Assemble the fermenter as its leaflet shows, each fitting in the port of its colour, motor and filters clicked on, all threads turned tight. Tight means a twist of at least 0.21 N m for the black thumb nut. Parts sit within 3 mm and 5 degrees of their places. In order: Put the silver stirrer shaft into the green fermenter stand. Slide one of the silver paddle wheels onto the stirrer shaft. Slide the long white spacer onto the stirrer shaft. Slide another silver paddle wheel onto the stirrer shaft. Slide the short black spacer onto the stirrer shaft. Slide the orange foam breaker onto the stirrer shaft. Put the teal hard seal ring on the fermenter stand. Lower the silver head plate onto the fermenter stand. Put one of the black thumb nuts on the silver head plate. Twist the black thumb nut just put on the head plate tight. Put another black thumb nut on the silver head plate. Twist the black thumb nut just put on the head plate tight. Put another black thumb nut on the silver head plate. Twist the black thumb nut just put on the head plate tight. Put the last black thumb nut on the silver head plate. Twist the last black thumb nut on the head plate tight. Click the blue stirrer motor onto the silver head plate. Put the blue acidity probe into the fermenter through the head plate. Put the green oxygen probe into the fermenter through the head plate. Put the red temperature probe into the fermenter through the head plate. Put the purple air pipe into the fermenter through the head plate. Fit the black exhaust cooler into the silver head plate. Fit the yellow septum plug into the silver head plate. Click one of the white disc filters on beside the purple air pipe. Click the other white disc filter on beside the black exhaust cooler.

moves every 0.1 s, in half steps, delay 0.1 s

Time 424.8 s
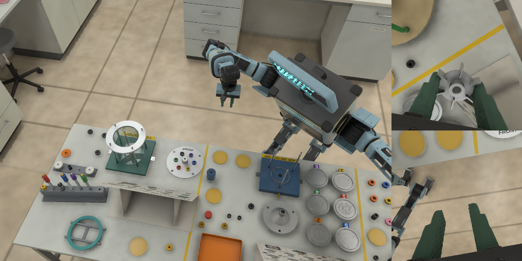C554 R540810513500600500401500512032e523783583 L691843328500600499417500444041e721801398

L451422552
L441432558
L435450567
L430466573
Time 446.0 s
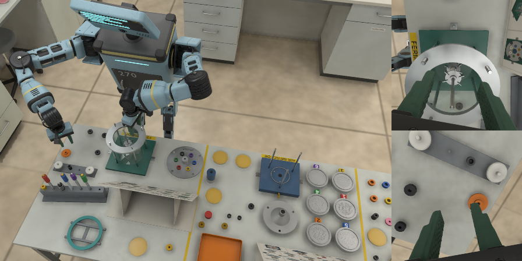C554 R339850475500600501411501455036e298770534 L436818479499600500461499408056e510741481

R492588452 L602482476
R494582457 L602482476e598510540
R495564464 L601482473e593508546
R496546476 L601482475
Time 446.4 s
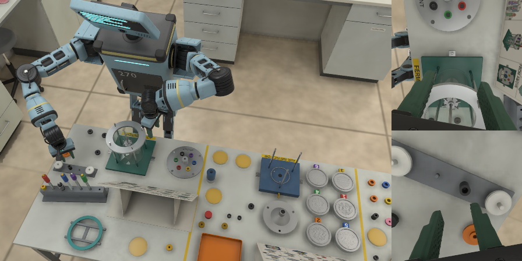C554 R338867465500600501411501455036e305780526 L458814474499600500461499408056e533743490

R497524488 L597484477
R498506495 L593484478
L576486481
L553490487e531508528
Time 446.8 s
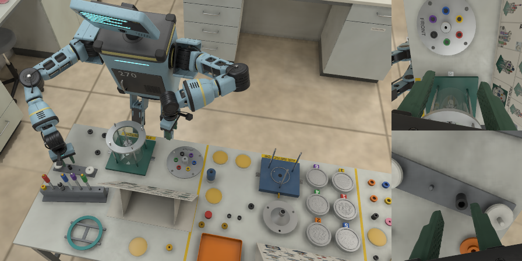C554 R338870463500600500411500455036e306782525 L478811469499600500461499408056e548749500

R500500500 L526496492
hold
hold
hold
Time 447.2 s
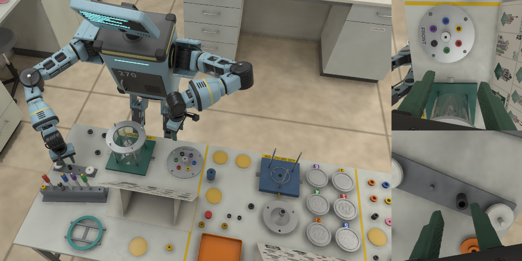C554 R338871464500600500411500455036e306782525 L481810468500600500461500408056e550749502

hold
hold
R495516497
R489530495
R491536496
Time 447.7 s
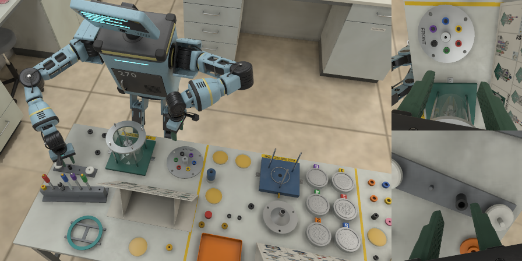C554 R337873463500600500410500455036e307784525 L481810468500600500461500408056e550749502

R496530498
R500528500e509508491
R500524500e508506493
R501514498
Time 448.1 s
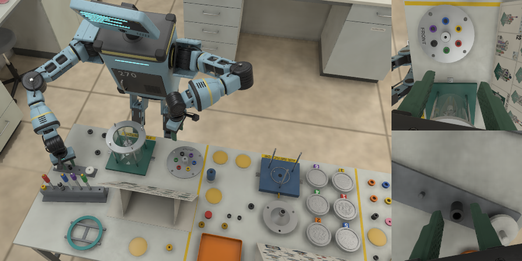C554 R336879463500600500410501455036e308786524 L481810468500600500461500408056e550749502

R500504500
hold
R499500502499500502464
R500500500
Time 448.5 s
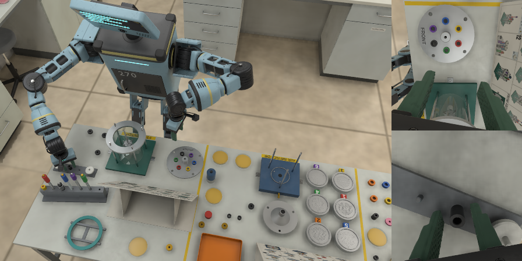C554 R336881463500600500410500455033e309787523 L481810468500600500461500408056e550749502

hold
hold
hold
hold
R500470500
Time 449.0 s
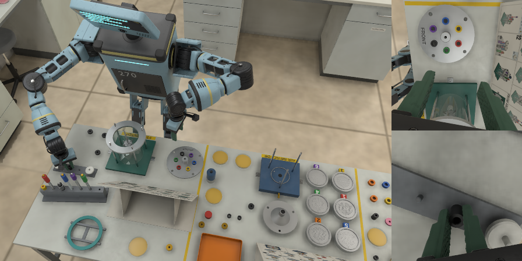C554 R336881463500600500410500455017e309787523 L481810468500600500461500408056e550749502

R502440501
R518418504
R540414510
R559416515e499452497
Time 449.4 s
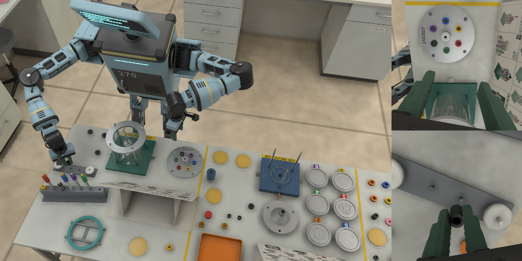C554 R339867463500600499410499455017e306781525 L481810468500600500461500408056e550749502

R576424521e507454490
R583430522503500499500e514462485
R582432523e517466484
R585428522e522464482
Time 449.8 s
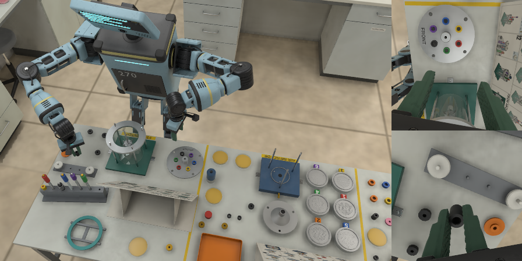C554 R357848468500600500410500455017e308770522 L481810468500600500461500408056e550749502

R585430522e526464479
R583430522e531462477
R582434523e534462476
R586434523e541462475 L500498500
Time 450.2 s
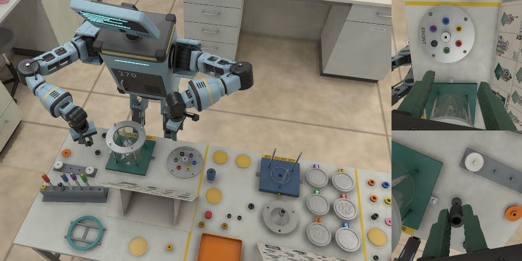C554 R375833473499600500410499455017e315761518 L481810468500600500461500408056e550749502

R592444526501500498500e549468470
R598452527e557470468
R600466527e564478464
R600472527e569480466
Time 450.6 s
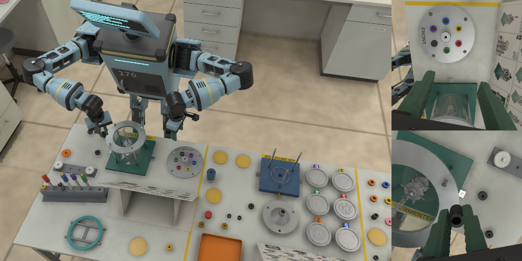C554 R396823479500600500410500455017e327755510 L481810468500600500461500408056e550749502

R595476528e569482471
R578482522e559488477
R556494518e545494484
R530496507
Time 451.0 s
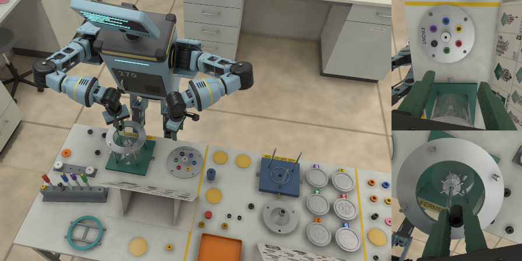C554 R413819484500600500410500456017e340752505 L481810468500600500461500408056e550749502

hold
hold
hold
R495514506
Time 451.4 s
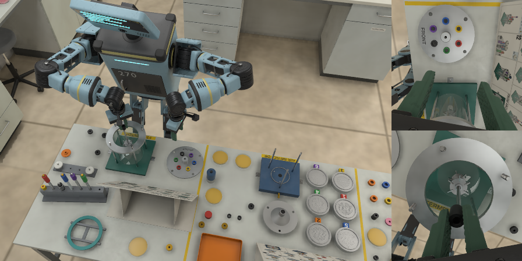C554 R414819484500600500410500456017e341752505 L481810468500600500461500408056e550749502

R492526512
R494526508
R496520503
R500520500
